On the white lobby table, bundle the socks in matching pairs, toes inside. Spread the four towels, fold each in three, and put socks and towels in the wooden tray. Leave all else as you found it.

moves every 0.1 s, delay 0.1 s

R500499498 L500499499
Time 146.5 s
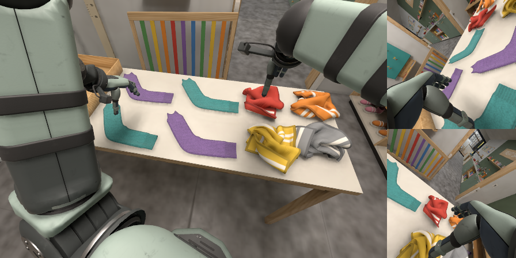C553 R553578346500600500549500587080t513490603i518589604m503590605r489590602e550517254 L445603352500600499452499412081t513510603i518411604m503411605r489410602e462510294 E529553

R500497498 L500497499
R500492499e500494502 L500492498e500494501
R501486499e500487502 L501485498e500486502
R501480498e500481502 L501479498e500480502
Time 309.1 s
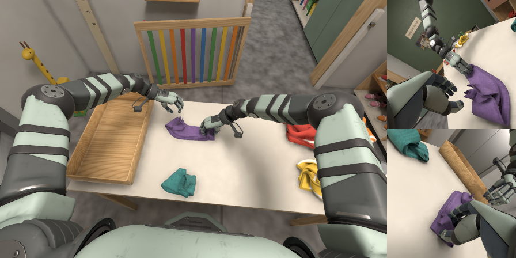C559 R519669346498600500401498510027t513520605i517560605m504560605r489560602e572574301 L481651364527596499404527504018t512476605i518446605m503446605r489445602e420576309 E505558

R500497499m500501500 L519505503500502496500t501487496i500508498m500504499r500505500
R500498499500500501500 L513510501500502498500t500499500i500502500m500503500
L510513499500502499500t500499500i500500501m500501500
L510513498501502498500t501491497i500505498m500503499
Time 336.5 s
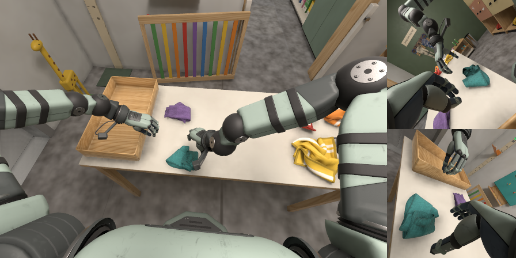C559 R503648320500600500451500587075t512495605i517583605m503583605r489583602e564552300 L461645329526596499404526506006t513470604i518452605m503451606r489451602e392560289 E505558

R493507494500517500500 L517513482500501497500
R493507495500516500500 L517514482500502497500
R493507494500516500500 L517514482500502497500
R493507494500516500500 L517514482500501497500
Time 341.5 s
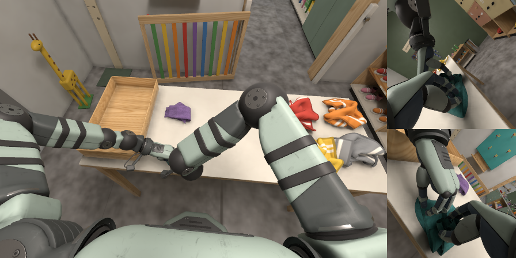C559 R494665315500600500496500600016t513522605i517551606m503550606r489552602e533567302 L478669313534594497407534509006t513470604i518452605m503451606r489451602e400578298 E505558

Rt500506500i500494500m500494500r500495500
Rt500506500i500493500m500494500r500495500
Rt500507499i500493499m500494499r500495500
Rt500507499i500493498m500493499r500495500
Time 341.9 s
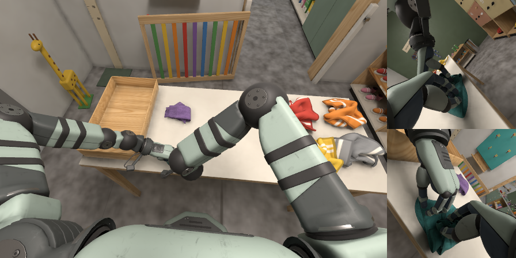C559 R494665315500600500496500600005t513527605i518546606m503545606r489546602e533567302 L478669313534594497407534509006t513470604i518452605m503451606r489451602e400578298 E505558

Rt500506499m500496499r500495500
Rt501516495i499492497m501495497r501494500
Rt503527489i498486494m501492495
Rt504535483i498482491m501489493
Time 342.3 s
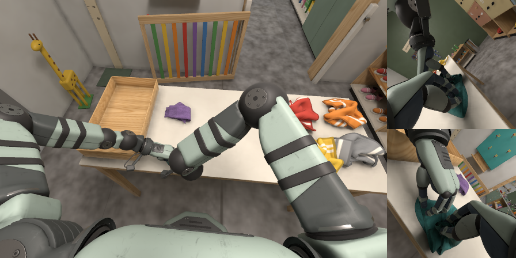C559 R494665315500600500496500600003t513527606i518543606m503542607r489541602e533567302 L478669313534594497407534509006t513470604i518452605m503451606r489451602e400578298 E505558

hold
Ri497482491
hold
hold
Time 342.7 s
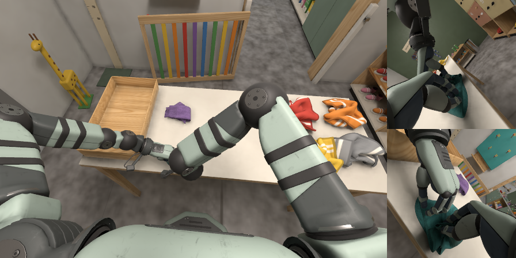C559 R494665315500600500496500600001t513529605i518542605m505543606r490538603e533567302 L478669313534594497407534509006t513470604i518452605m503451606r489451602e400578298 E505558

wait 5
R501496499
R501493499
R501491499
R501491499
R501491499
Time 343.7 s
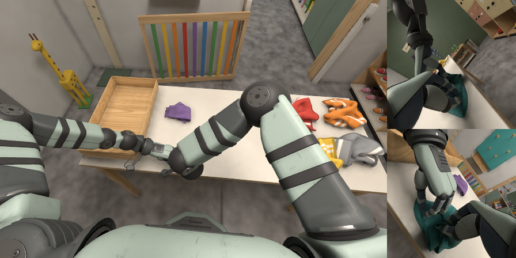C559 R494662315500600500496500600001t513529605i518542605m505543607r490538603e534565301 L478669313534594497407534509006t513470604i518452605m503451606r489451602e400578298 E505558

R501491500
R502491500
R502491499
R500491499
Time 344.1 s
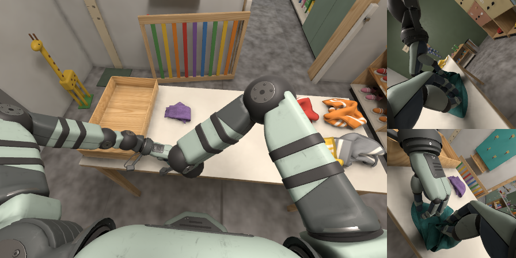C559 R494659315500600500496500600001t513529605i518542605m505543607r490538603e535563301 L478669313534594497407534509006t513470604i518452605m503451606r489451602e400578298 E505558

R499491499
R499492499
R499491500
R499491500
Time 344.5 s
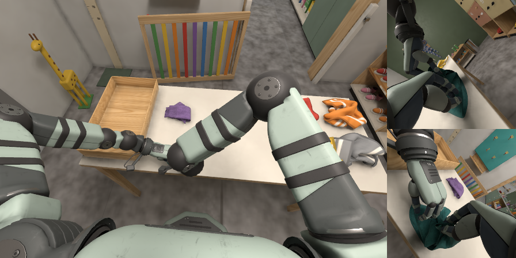C559 R494655315500600500496500600001t513529605i518542605m505543607r490538603e535559301 L478669313534594497407534509006t513470604i518452605m503451606r489451602e400578298 E505558

R499491499
R499491499
R499492499
R500495499
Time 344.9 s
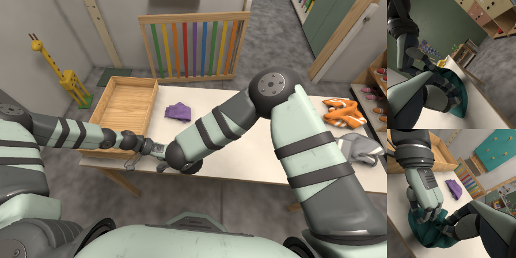C559 R493652315500600500496500600001t513529605i518542605m505543607r490538603e535557300 L478669313534594497407534509006t513470604i518452605m503451606r489451602e400578298 E505558

hold
R501499499
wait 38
R498499499
R494499499
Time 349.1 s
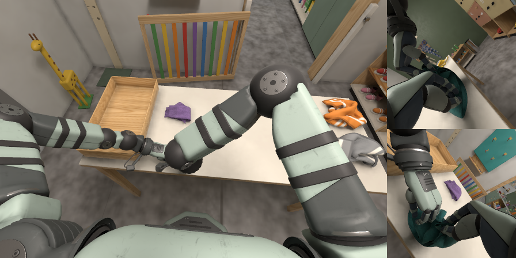C559 R493651315500600500496500600001t513529605i518542605m505543607r490538603e535556300 L478669313534594497407534509006t513470604i518452605m503451606r489451602e400578298 E505558

R492499500
R492500500 L500499499
R494501499 L496497499
R495501499 L493494500
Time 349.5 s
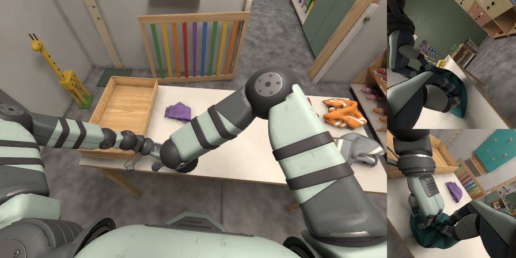C559 R489651316500600500496500600001t513529605i518542605m505543607r490538603e532557300 L478669313534594497407534509006t513470604i518452605m503451606r489451602e400578297 E505558

R494501499 L491492500
R494502499 L491492499
R494502500 L491493500
R495502500 L491493500
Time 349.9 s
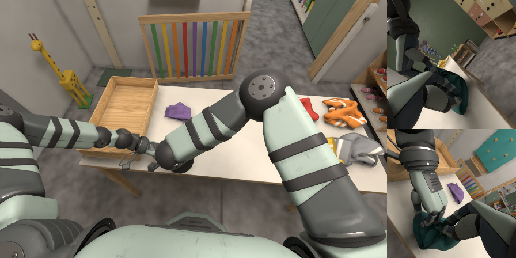C558 R486652316500600500496500600001t513529605i518542605m505543607r490538603e530558299 L474666313534594497407534509006t513470604i518452605m503451606r489451602e397575295 E505558

R496502500 L488489501500500501500
R496503499 L486485502500500503500
R496504499 L485483502500500503500
R495504499 L486484502500500503500
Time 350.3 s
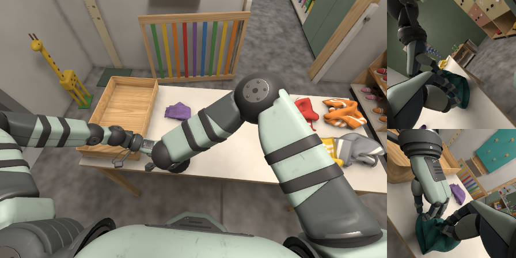C559 R484653316500600500496500600001t513529605i518542605m505543607r490538603e529559299 L469662314533594497406533509006t513470604i518452605m503451606r489451602e394571292 E505558

R495504499 L485484502501500503500
R495504499 L485483502501501503500
R496504499e499509501 L485484502500501503500
R496504499e497508500 L486484503500500504500
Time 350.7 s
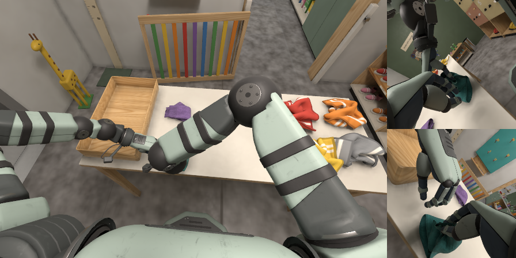C559 R482655316500600500496500600001t513529605i518542605m505543607r490538603e526561298 L462655316529596498405529510006t513470604i518452605m503451606r489451602e391565288 E505558

R497504499 L487486504500498504500
R497504499 L488488505500498503500
R498505499 L488489506500497503500
R498506499 L489489506500497503500
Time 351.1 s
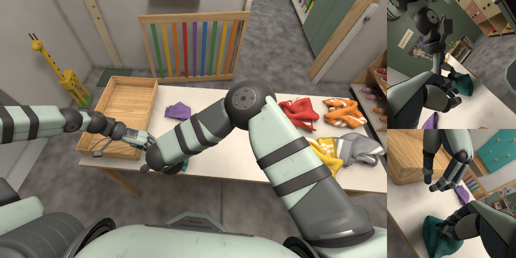C558 R480657316500600500496500600001t513529605i518542605m505543607r490538603e525563298 L456649318524597498403524508006t513470604i518452605m503451606r489451602e388560283 E505558

R498506499 L489489506500497503500
R498505498 L489489506500497503500
R498505498e499510501 L489489506501497503500
R498504499e501512502 L490489505501497503500
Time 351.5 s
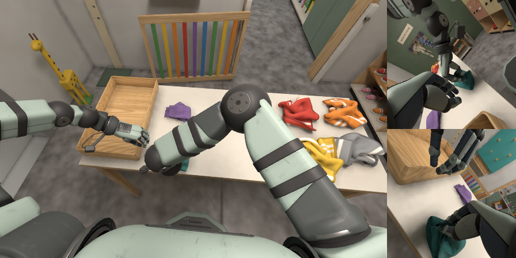C559 R479659316500600500496500600001t513529605i518542605m505543607r490538602e524565298 L451645321520598499402520503006t513470604i518452605m503451606r489451602e386558280 E505558

R499503500e502507501 L494493503
hold
L500499499
hold
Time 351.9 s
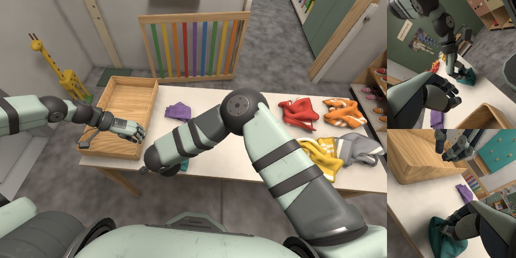C558 R478661316500600500496500600001t513529605i518542605m505543607r490538602e524568298 L448642323518598500402518501006t513470604i518452605m503451606r489451602e386556278 E505558

hold
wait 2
R501502498500499500500
R501505496
R501507496500499500500
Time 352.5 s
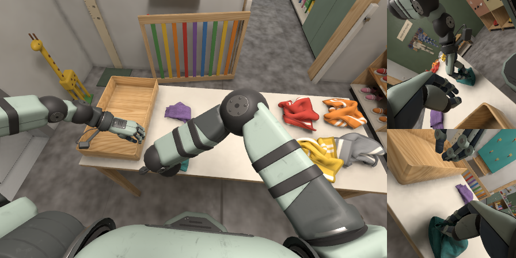C558 R478661316501600500495500600001t513529605i518542605m505543607r490538602e524568298 L448642323518598500402518501006t513470604i518452605m503451606r489451602e386556278 E505558

R500507496500498501500e502509502
R500507496e504511502
R501507496500499500500e502511502
Re501507501
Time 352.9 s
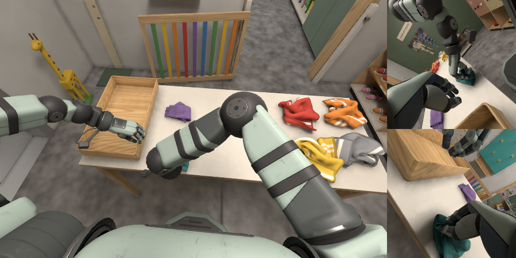C558 R478664315500600500493500600001t513529605i518542605m505543607r490538602e525571299 L448642323518598500402518501006t513470604i518452605m503451606r489451602e386556278 E505558

Le500503501
hold
hold
hold
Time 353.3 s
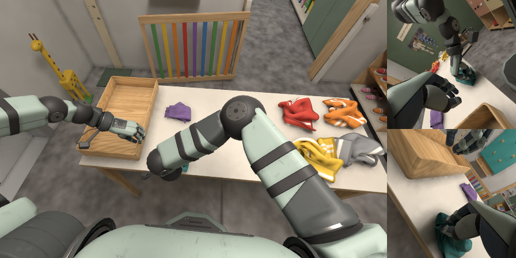C558 R478666314500600500493500600001t513529605i518542605m505543607r490538602e525574299 L448642323518598500402518501006t513470604i518452605m503451606r489451602e385557278 E505558

Rt504533484m499488494r500501500
Rt502521491i499492496m498496497r499507501
Rt500499499i500512501m498512500r498523503
Rt500482500i500527501m500522500r499527501
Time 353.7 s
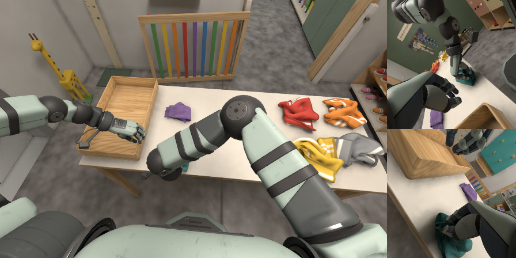C558 R478666314500600500493500600002t512529605i517543606m503544607r489541603e525574299 L448642323518598500402518501006t513470604i518452605m503451606r489451602e385557278 E505558

Rt500477500i500523500m501524499r500527499
Ri500516499m501517498r502518497
Rt500491499i500507498r502512496
Ri500503499m500502499r501505498
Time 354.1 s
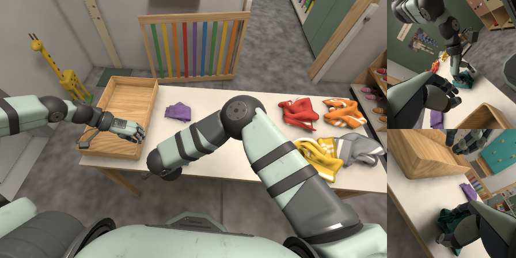C558 R478666314500600500493500600046t512509605i517567606m503569605r490571602e525574299 L448642323518598500402518501006t513470604i518452605m503451606r489451602e385557278 E505558

Rr500499500
hold
Rr499497501
Rt500501500
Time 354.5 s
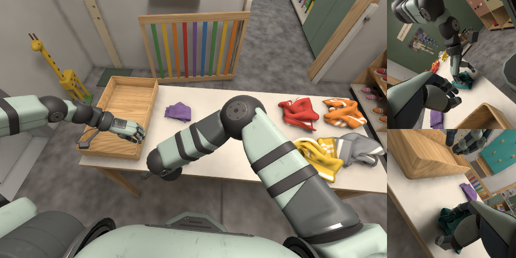C558 R478666314500600500493500600049t512508604i517569605m503570605r490571602e525574299 L448642323518598500402518501006t513470604i518452605m503451606r489451602e385557278 E505558

hold
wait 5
R501494499500499500500
R502489499500498500500
R503486499
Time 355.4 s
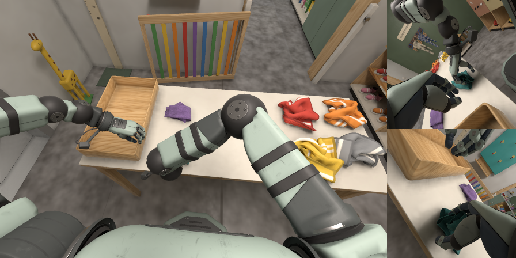C559 R478664314500600500492500600048t513509604i517569605m503570605r489570602e525573299 L448642323518598500402518501006t513470604i518452605m503451606r489451602e385557277 E505558

R503486499500499500500
R502486500500498500500
R504486500500497500500
R512484501500492500500
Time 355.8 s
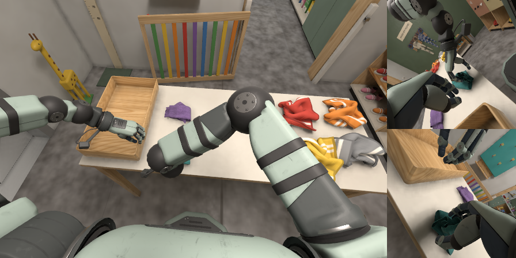C558 R479659315500600500489500599048t513509604i517569605m503570605r489570602e527568300 L448642323518598500402518501006t513470604i518452605m503451606r489451602e385557277 E505558

R521481502500486500500
R526480503500482501500
R527479502500481501500
R526480502500482500500
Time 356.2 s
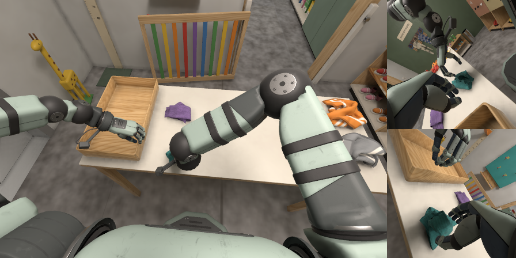C559 R488651316500600500469500595048t513509604i517569605m503570605r489570602e541560302 L448642323518598500402518501006t513470604i518452605m503451606r489451602e385557277 E505558

R526480502500483500500
R531484502500484500500e559492493
R538488503501486500500e565496488
R543490503500488500500e563500483
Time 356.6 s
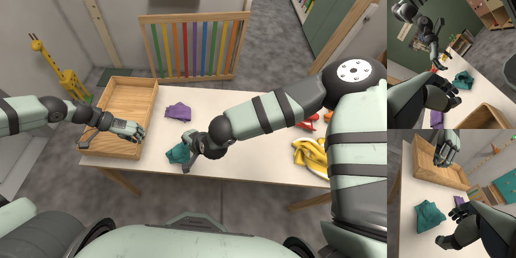C558 R500644317500600500447500585048t513509604i517569605m503570605r489570602e564553301 L448642323518598500402518501006t513470604i518452605m503451606r489451602e385557277 E505558

R543491503500489500500
R542491503500488500500
R541491502501488500500
R542490502501488500500
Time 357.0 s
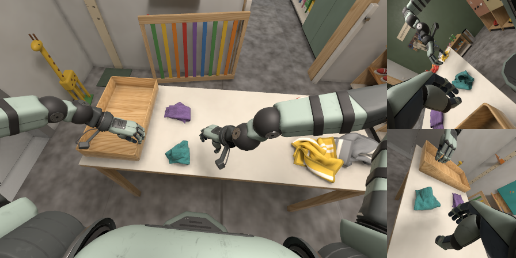C559 R517640319500600500433500575048t513509604i517569605m503570605r489570602e589553292 L447642323518598500402518501006t513470604i518452605m503451606r489451602e385557277 E505558

R540491502500489500500
R525494502500493500500
R509498500500497500500
hold
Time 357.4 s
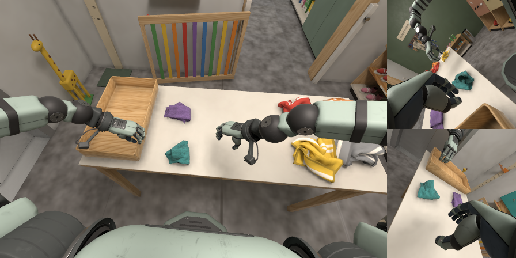C558 R530638320499600500424499565048t513509604i517569605m503570605r489570602e604554280 L447642323518598500402518501006t513470604i518452605m503451606r489451602e384557278 E505558

hold
hold
R501499499
B500497500
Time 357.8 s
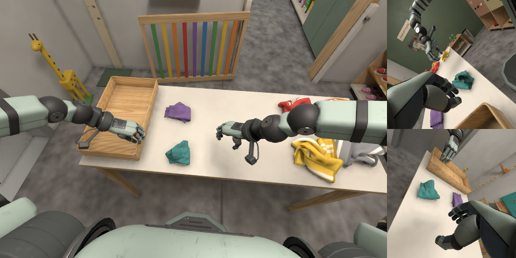C559 R530638319500600500424500565048t513509604i517569605m503570605r489570602e605554279 L447643323518598500402518501006t513470604i518452605m503451606r489451602e385557277 E505558

B501486500
B503472500
L505498499500500501500 B504458500
L507498499 B505448500
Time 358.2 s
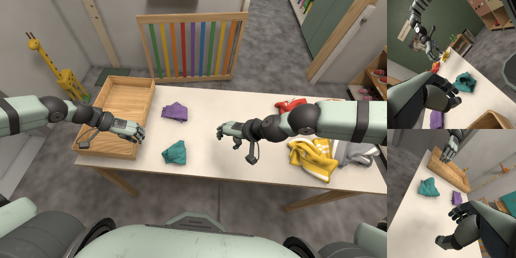C558 R531637320500600500424500565048t513509604i517569605m503570605r489570602e606554279 L449643323518598500402518501006t513470604i518452605m503451606r489451602e385557278 E505558

B506441500
B506440500
B506442499
B505448500
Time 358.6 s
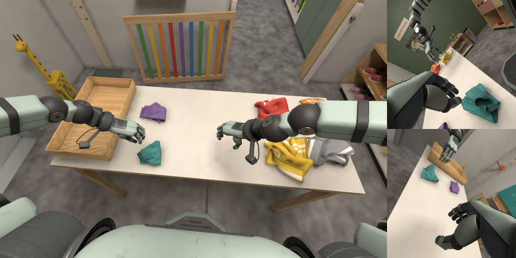C558 R530638320499600500424499565048t513509604i517569605m503570605r489570602e601554279 L447642323517598500402517501006t513470604i518452605m503451606r489451602e381557278 E505558

B504459500
B502473500
B501487499
hold
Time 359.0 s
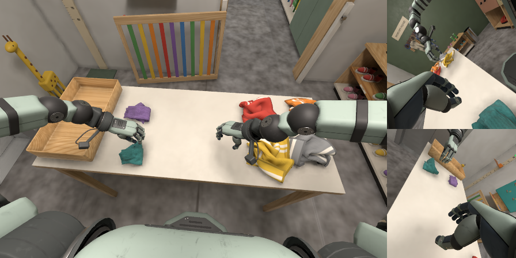C558 R529638319499600500424499565048t513509604i517569605m503570605r489570602e602553279 L446642323517599500401517501006t513470604i518452605m503451606r489451602e382557277 E505558

hold
hold
hold
hold
